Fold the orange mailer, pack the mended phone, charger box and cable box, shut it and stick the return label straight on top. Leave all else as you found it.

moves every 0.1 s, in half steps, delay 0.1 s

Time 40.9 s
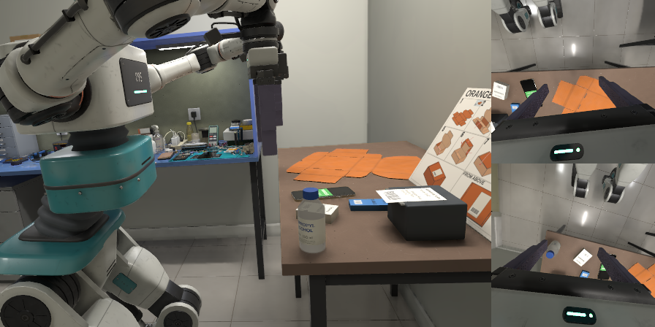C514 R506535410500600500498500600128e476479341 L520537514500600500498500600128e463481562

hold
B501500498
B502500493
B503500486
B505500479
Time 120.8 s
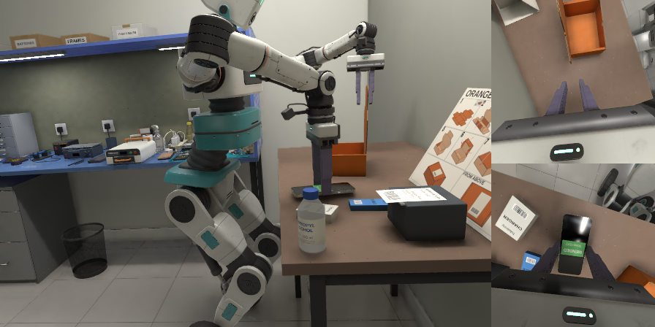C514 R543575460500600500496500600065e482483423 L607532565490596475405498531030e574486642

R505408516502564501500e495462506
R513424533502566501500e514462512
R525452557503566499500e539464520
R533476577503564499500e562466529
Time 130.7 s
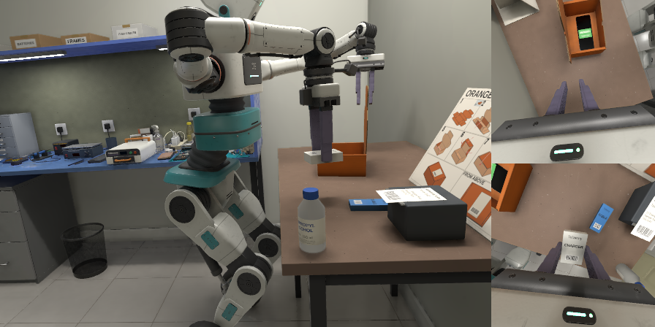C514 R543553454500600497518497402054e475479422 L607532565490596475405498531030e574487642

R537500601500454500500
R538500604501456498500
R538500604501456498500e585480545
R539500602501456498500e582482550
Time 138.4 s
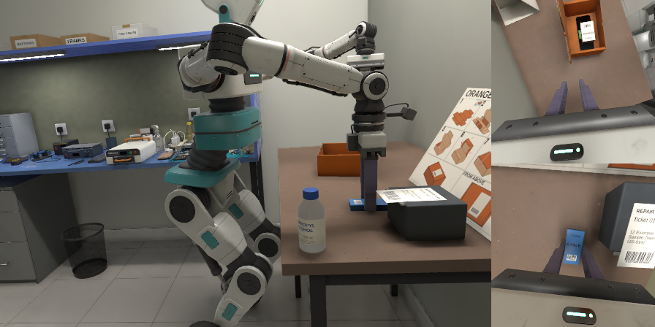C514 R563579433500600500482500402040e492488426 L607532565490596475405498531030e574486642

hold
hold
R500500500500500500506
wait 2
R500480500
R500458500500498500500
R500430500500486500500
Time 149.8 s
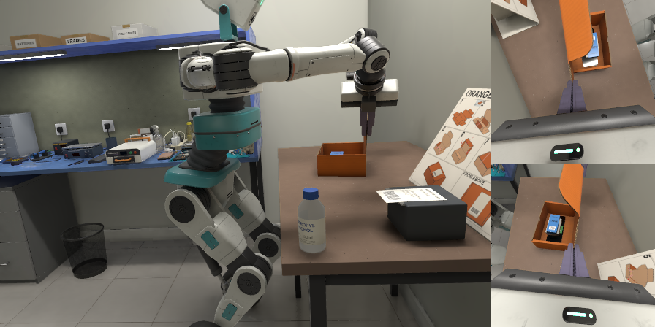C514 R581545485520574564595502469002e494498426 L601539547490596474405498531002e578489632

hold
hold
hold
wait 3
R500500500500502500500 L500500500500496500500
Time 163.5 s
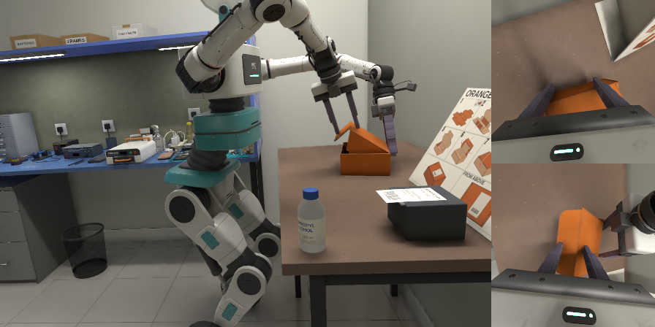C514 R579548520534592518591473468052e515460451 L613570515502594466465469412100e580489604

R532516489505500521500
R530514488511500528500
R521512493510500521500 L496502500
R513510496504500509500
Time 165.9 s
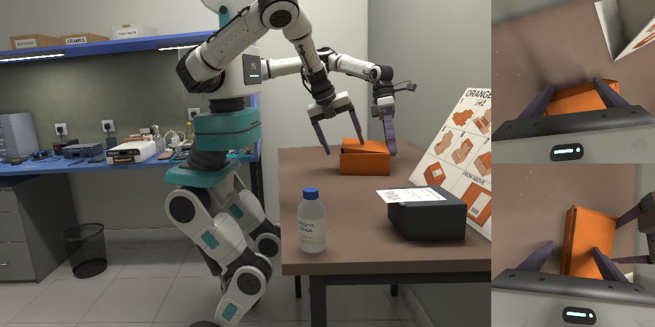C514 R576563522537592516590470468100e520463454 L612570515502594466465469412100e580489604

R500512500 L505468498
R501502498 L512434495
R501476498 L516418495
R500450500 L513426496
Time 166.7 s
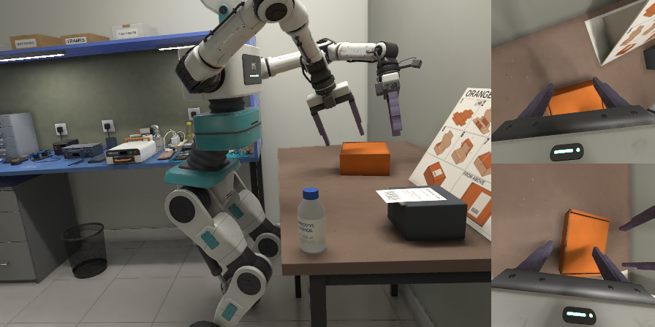C514 R576554522536592517590470468100e517459453 L615553514502594467464469412100e579482603

R500498500
hold
hold
R491500455493500496460e476490481 L504480529506500501460
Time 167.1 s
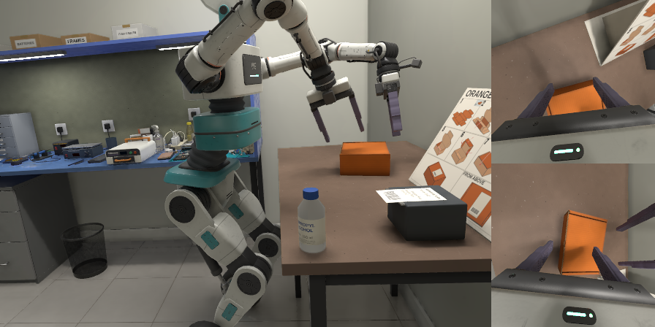C514 R576552522536592517590470468100e516458453 L615553514502594467464469412100e579481603

R482498411486502493460e451486460 L507462562513500500500
R477496399485502490460 L508466582515500501500
R477500399485500490500e439518438 L510486592515500501500
R478500400484500492460e435538432 L512494597515500501500
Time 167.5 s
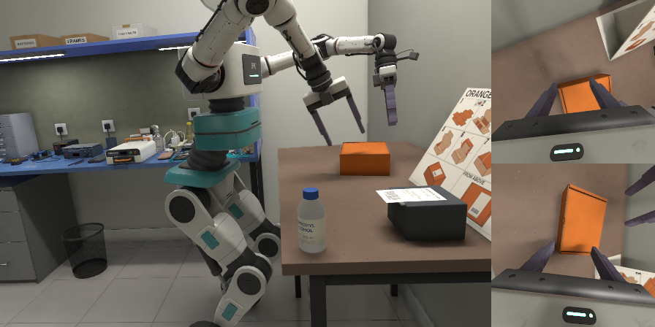C514 R572552504542591508588462471081e507457445 L617546528502597475465477409070e578477608

R477500397486502493463e431546437 L511492599517500502500
R479498398484504492500e427556437 L511492599516500504500
R478498400485502490500e420560445 L512492597514500503500
R478498400485502490500e415556455 L512494597515500501500
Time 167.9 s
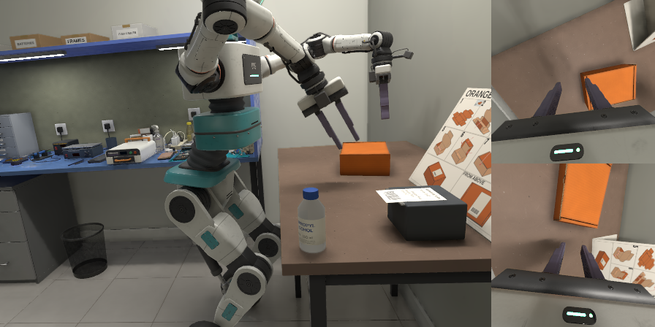C514 R568552481548588497585453474034e491467430 L619545550501599486465487407060e577474620

R478498400485502490500e412556465 L511492599515500501500
R479498398485502490500e407560472 L511492599515500501500
R477498397485502490500 L511492590515500501500
R478498400485502490500 L506494555
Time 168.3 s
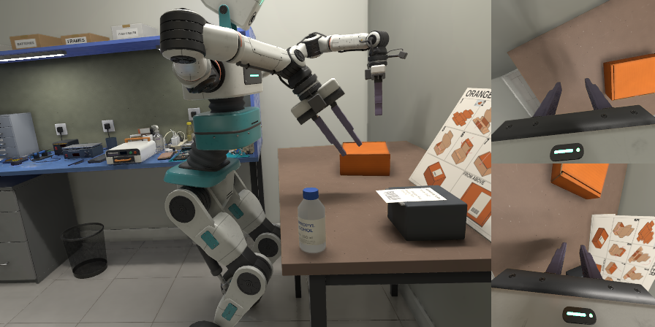C514 R563551459555583488580444479034e470481422 L622543572501600497465497406060e575472631

R478496400485502490500 L502498519504500502500
R479496398486504488500
R479496398486504488500
R478496400486502488500
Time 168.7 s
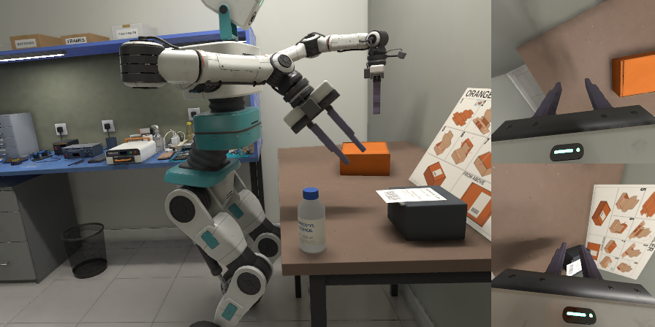C514 R558550436561576478575435485034e450492421 L622543577500600500465500406060e574472634

R478496400486502488500
R478502400484502488500
R479512407484502488500
R486540435
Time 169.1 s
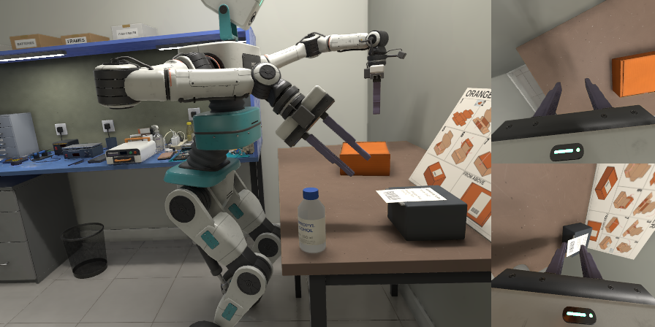C514 R553550414568567469568427492034e434500426 L622543577500600500465500406060e574472634

R493564465
R496548487
R497520496
hold
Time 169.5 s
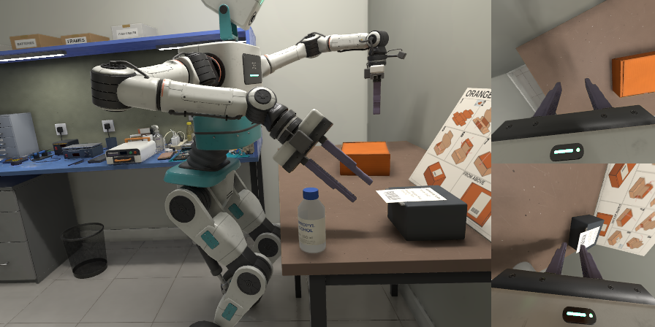C514 R551560407569565468567426493034e431501428 L622543576500600500465500406060e574472634

hold
hold
R522500495498500499500
R546502489
R548502488
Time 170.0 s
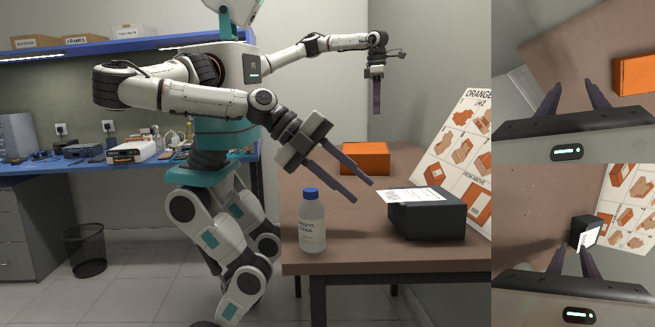C514 R553560406569565467567426494034e433500427 L622543576500600500465500406060e574472634

R539500493
R521500497
hold
hold
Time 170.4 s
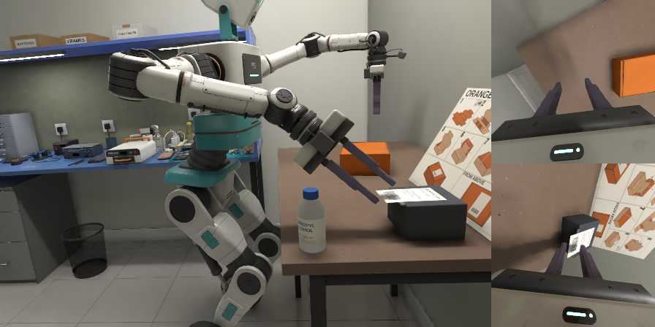C514 R561561404569564467567426494034e443496423 L622543576500600500465500406060e574472634

R498500499500500500466
hold
hold
hold
hold
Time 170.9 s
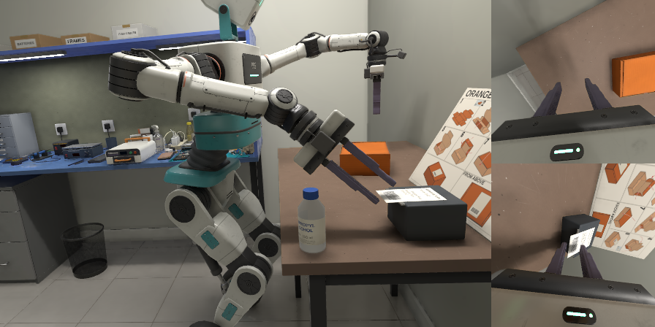C514 R562561404569565467567426494034e443497423 L622543576500600500465500406060e574472634

R504496500501500498500
L501502498
hold
hold
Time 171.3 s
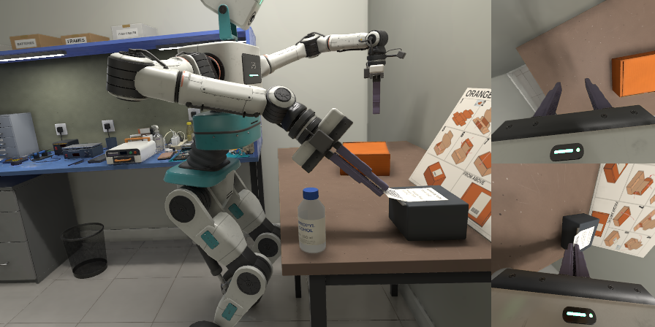C514 R561560404569564467566425493003e442497423 L622542577500600500465500406060e574472634

hold
hold
hold
hold
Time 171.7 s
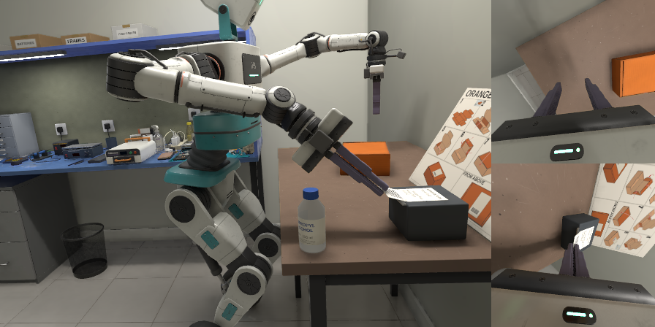C514 R561560404569564467566425493002e442497423 L622543576500600500465500406060e574472634

hold
R506482501
R506452501
R499426502
R498406508
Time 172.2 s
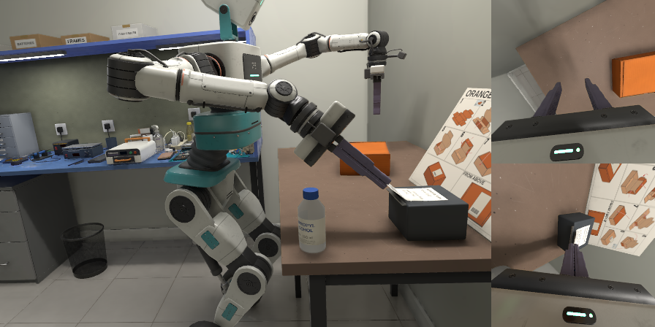C514 R562557404569564467566425493000e442497423 L623543576500600500465500406060e574472634

R509422536500502500500
R518452567499504502500
R523476588500506500500
R525492597500506500500
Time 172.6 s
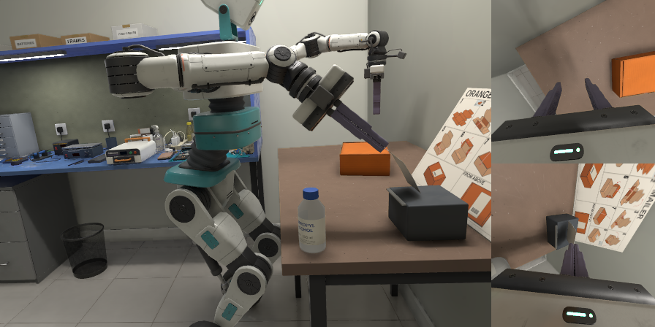C514 R563539412568565466567426492000e443495423 L622543576500600500465500406060e574472634

R528500601500506500500
R527502603500506500500
R525500602500506500500
R525500602500506500500
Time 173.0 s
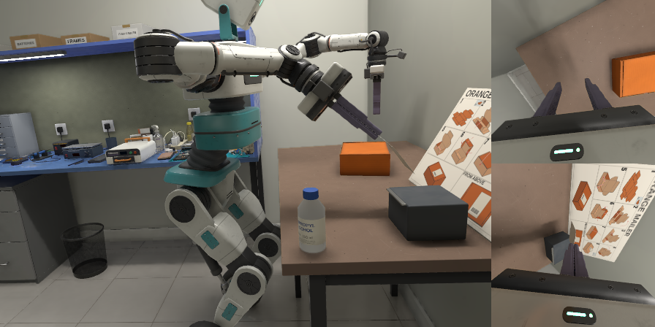C514 R568538431567565463566426489000e460488420 L622543576500600500465500406060e574472634

R525500602500504500500e621462522
R525500602500504500500e623462535
R525500602500506500500e626468547
R527502603502506501500e624478560
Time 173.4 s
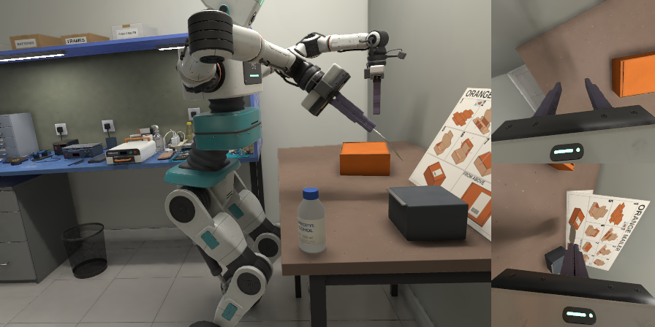C514 R575538457565564459566426487000e487480425 L622543576500600500465500406060e574472634

R527500603502506501500e616484571
R525500602501506498500e607488580
R525500602501506498500
R527500603500504500500
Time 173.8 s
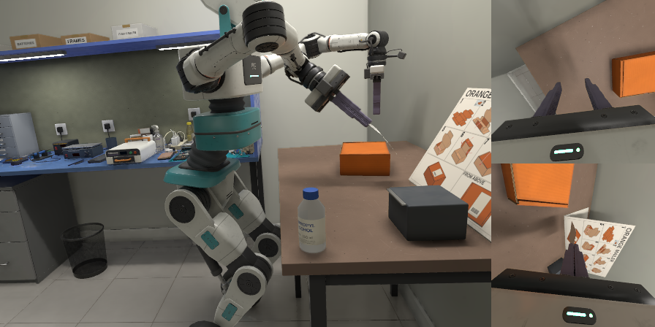C514 R580538477563565457565426483000e513477440 L622543576500600500465500406060e574472634

R526500605500504500500
R524500604500504500500e562478609
R524500599500504500500e546460614
R523498589500504500500e532468605
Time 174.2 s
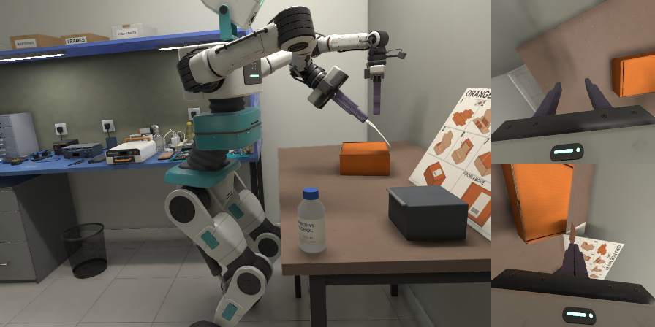C514 R586538503561565453564426480000e531475463 L622543576500600500465500406060e574472634

R514500556e518488563
R505500522503500499500e506498523
R500500504
hold
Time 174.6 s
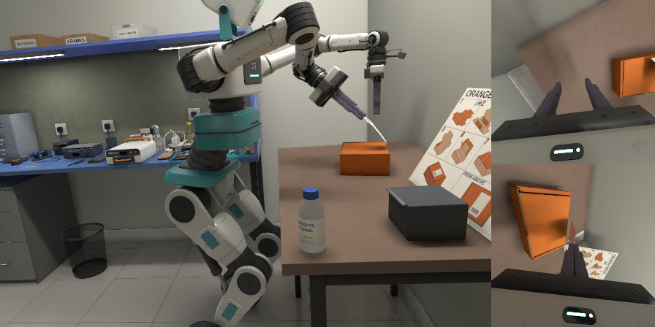C514 R589538516559565452563426478000e535471478 L622543576500600500465500406060e574472634

R503500499500500500500
hold
R500500500
R500502500
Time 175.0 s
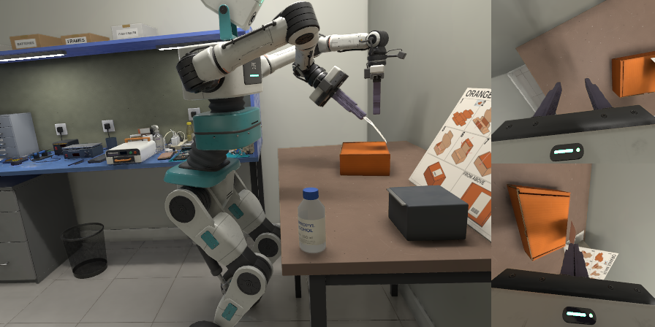C514 R589538516559565452563426478000e535471478 L622543576500600500465500406060e574472634

R500510500
R496522500
R479544507
R462564514
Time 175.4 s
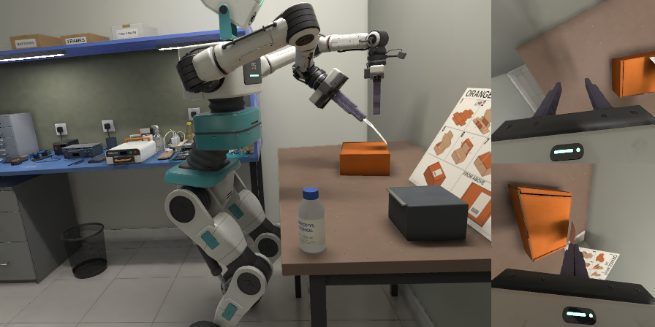C514 R589540516559565452563426478000e536472478 L622543576500600500465500406060e574472634

R462562514e512522526
R471552510e506500532
R484540505
R493532501
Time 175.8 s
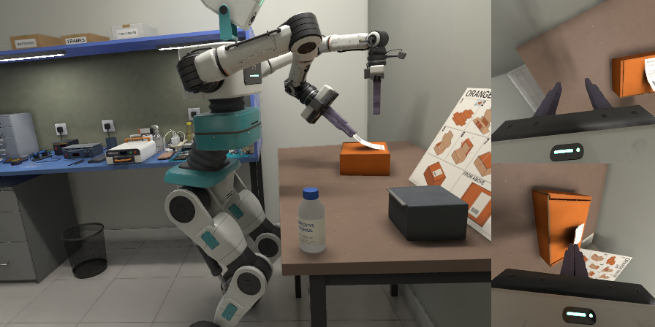C514 R582553518560564452563425478000e538476484 L622543576500600500465500406060e574472634

R497524501
R499516502
R500510500
R500508500501498503514
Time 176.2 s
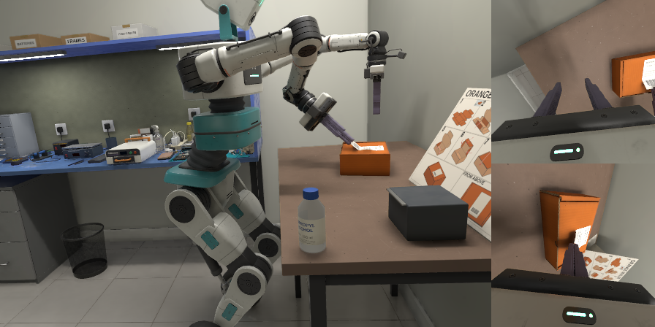C514 R580558519560564452562425478000e539478486 L622543576500600500465500406060e574472634

hold
hold
hold
R503500499500500500500
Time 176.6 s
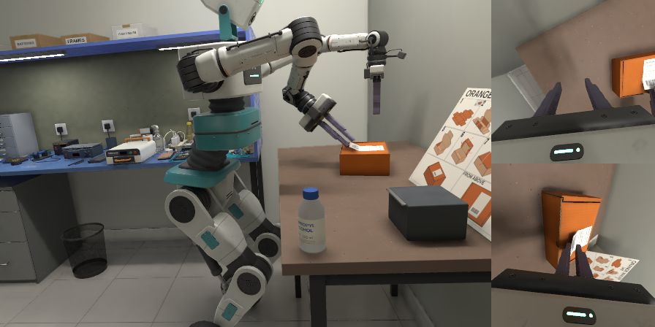C514 R580559519560564452563425478012e539479485 L622543576500600500465500406060e574472634

hold
hold
R500500500
R497498501
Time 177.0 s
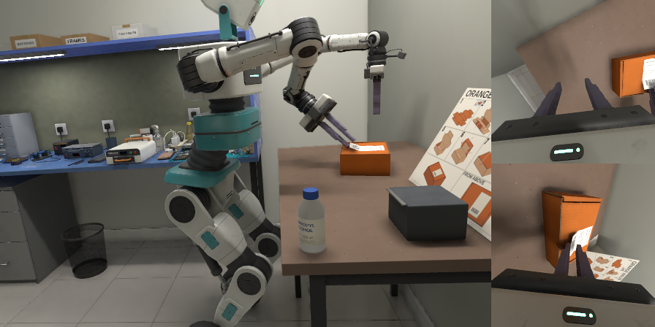C514 R581559519560565452563426478014e539479485 L622543576500600500465500406060e574472634

R487494504
R471490510
R464488513
R465490512
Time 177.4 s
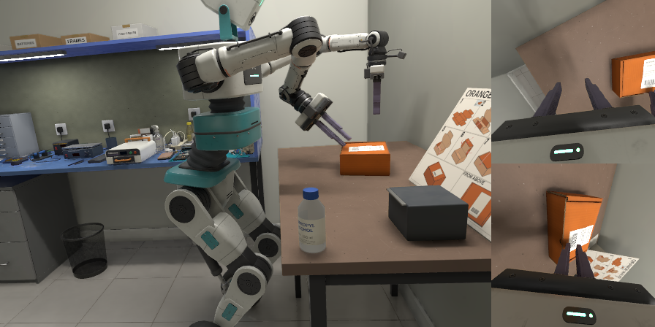C514 R576557520560565452563426478014e539478486 L622543576500600500465500406060e574472634

R476496508
hold
R497500501
hold
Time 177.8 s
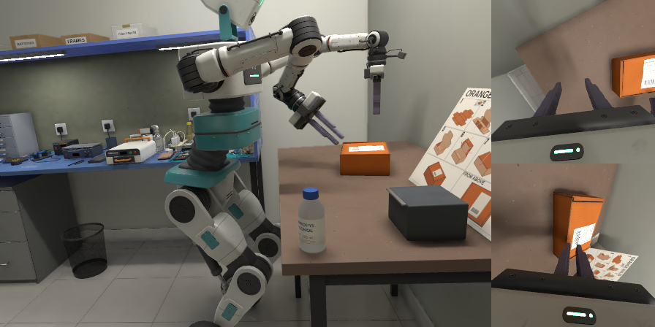C514 R572556522560565452563426478014e539478488 L622543576500600500465500406060e574472634

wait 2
R526492479
R550486462
R553500466
R541518480
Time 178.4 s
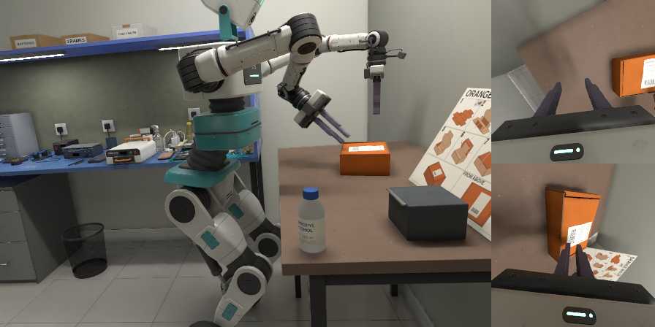C514 R577555518560565452563426478014e538476483 L622543576500600500465500406060e574472634

R524530492
R510532498
R502520501
R500508500
